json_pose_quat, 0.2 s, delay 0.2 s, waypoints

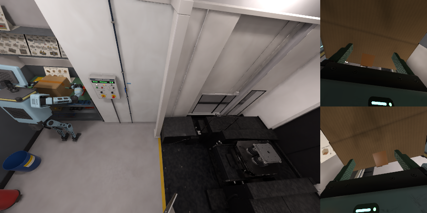R 519 -199 1080, -1 100 -4, -100 0 5, 110. L 495 254 1051, 4 -100 2, 100 4 0, 110. Base. Camera -857 -1748 2476, 63 -5 -78, 5 -99 11
{"right": {"position": [0.519, -0.199, 1.080], "rotation": [0.476, -0.500, 0.521, 0.503], "gripper": 0.110}, "left": {"position": [0.495, 0.254, 1.051], "rotation": [0.516, 0.484, 0.505, -0.495], "gripper": 0.110}, "base": [0.000, 0.000, 0.000]}

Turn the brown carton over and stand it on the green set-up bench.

{"right": {"position": [0.504, -0.190, 1.056], "rotation": [0.498, -0.497, 0.481, 0.523]}, "left": {"position": [0.486, 0.260, 1.050], "rotation": [0.518, 0.481, 0.507, -0.492]}, "base": [0.001, 0.000, 0.000]}
